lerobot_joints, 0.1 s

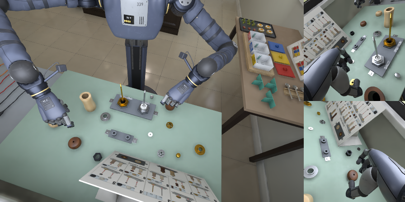R joints 100 58 -116 98 99 -34 6, 569 -239 147, -9 14 -99, 86 51 -1, 31, tips 16 15 107, 16 79 108, 6 43 74, -10 40 66, -22 39 59. L joints 38 54 -38 115 80 -70 1, 465 173 154, -17 -16 -97, -68 73 0, 30, tips 15 -16 107, 16 -77 108, 6 -44 74, -10 -40 66, -21 -39 59. Torso joints 769. Base. Camera 847 41 711, -55 8 -83, 1 100 9
{"right_j1.pos": 100.2, "right_j2.pos": 58.2, "right_j3.pos": -116.4, "right_j4.pos": 97.5, "right_j5.pos": 99.2, "right_j6.pos": -34.4, "right_j7.pos": 6.4, "right_grip.pos": 32, "right_thumb_x.pos": 15.9, "right_thumb_y.pos": 15.1, "right_thumb_z.pos": 107.4, "right_index_x.pos": 15.8, "right_index_y.pos": 78.8, "right_index_z.pos": 107.9, "right_middle_x.pos": 6.4, "right_middle_y.pos": 43.5, "right_middle_z.pos": 74.3, "right_ring_x.pos": -9.7, "right_ring_y.pos": 40.0, "right_ring_z.pos": 66.0, "right_little_x.pos": -21.5, "right_little_y.pos": 38.8, "right_little_z.pos": 59.3, "left_j1.pos": 38.4, "left_j2.pos": 54.1, "left_j3.pos": -37.7, "left_j4.pos": 114.9, "left_j5.pos": 80.2, "left_j6.pos": -69.8, "left_j7.pos": 0.8, "left_grip.pos": 31, "left_thumb_x.pos": 15.5, "left_thumb_y.pos": -16.0, "left_thumb_z.pos": 106.8, "left_index_x.pos": 15.9, "left_index_y.pos": -77.4, "left_index_z.pos": 107.8, "left_middle_x.pos": 6.1, "left_middle_y.pos": -43.8, "left_middle_z.pos": 74.0, "left_ring_x.pos": -9.8, "left_ring_y.pos": -40.1, "left_ring_z.pos": 65.8, "left_little_x.pos": -21.2, "left_little_y.pos": -39.1, "left_little_z.pos": 59.4, "t1.pos": 768.6, "forward.pos": 0.0, "left.pos": 0.0, "turn_left.pos": 0.0}

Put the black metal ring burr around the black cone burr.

{"right_j1.pos": 95.6, "right_j2.pos": 50.6, "right_j3.pos": -117.0, "right_j4.pos": 89.6, "right_j5.pos": 97.6, "right_j6.pos": -28.4, "right_j7.pos": 16.8, "right_grip.pos": 32, "right_thumb_x.pos": 15.9, "right_thumb_y.pos": 15.0, "right_thumb_z.pos": 107.3, "right_index_x.pos": 15.8, "right_index_y.pos": 78.9, "right_index_z.pos": 108.0, "right_middle_x.pos": 6.4, "right_middle_y.pos": 43.5, "right_middle_z.pos": 74.4, "right_ring_x.pos": -9.7, "right_ring_y.pos": 40.0, "right_ring_z.pos": 66.0, "right_little_x.pos": -20.6, "right_little_y.pos": 38.8, "right_little_z.pos": 58.5, "left_j1.pos": 39.1, "left_j2.pos": 60.4, "left_j3.pos": -35.3, "left_j4.pos": 115.6, "left_j5.pos": 83.8, "left_j6.pos": -70.0, "left_j7.pos": -4.7, "left_grip.pos": 31, "left_thumb_x.pos": 15.7, "left_thumb_y.pos": -15.7, "left_thumb_z.pos": 106.7, "left_index_x.pos": 15.9, "left_index_y.pos": -77.4, "left_index_z.pos": 107.7, "left_middle_x.pos": 6.1, "left_middle_y.pos": -43.8, "left_middle_z.pos": 74.1, "left_ring_x.pos": -9.8, "left_ring_y.pos": -40.0, "left_ring_z.pos": 65.8, "left_little_x.pos": -20.9, "left_little_y.pos": -39.0, "left_little_z.pos": 59.3, "t1.pos": 770.2, "forward.pos": 0.1, "left.pos": 0.0, "turn_left.pos": 0.0}
